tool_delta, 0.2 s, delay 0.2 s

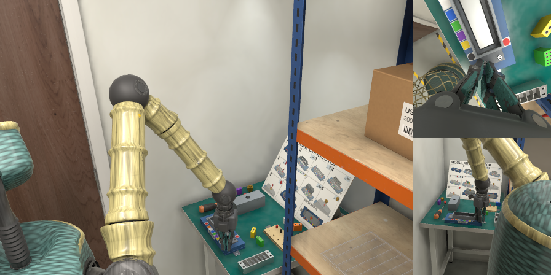R 23 963 1097, 1 100 2, 97 0 -24, 7. Camera 1009, -2 43 90, 100 6 0

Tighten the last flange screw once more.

R500500509501498502510
